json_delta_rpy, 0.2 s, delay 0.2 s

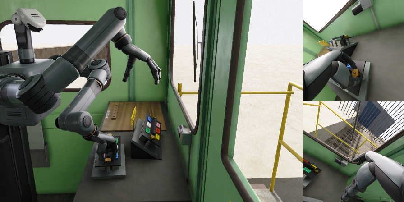R 562 -153 413, 0 0 -100, 100 0 0, 96, tips 17 -13 122, 29 106 123, 6 107 125, -18 107 121. L 428 -178 84, 0 1 -100, -60 -80 -1, 12, tips 17 -26 124, 25 -65 125, 6 -44 75, -13 -40 67. Base. Camera 655 -1095 639, -5 95 -31, 100 6 1

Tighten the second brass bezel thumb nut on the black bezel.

{"left": {"position": {"x": 1.2, "y": 0.3, "z": 0.1}, "rotation": {"roll": 0.1, "pitch": 0.0, "yaw": -19.8}, "grip": 0.00, "thumb": {"thumb_x": 1.0, "thumb_y": -2.7, "thumb_z": -2.1}, "index": {"index_x": -0.2, "index_y": 2.2, "index_z": -0.9}, "middle": {"middle_x": 0.0, "middle_y": -0.1, "middle_z": -1.6}, "ring": {"ring_x": -0.1, "ring_y": -0.6, "ring_z": -1.6}}}
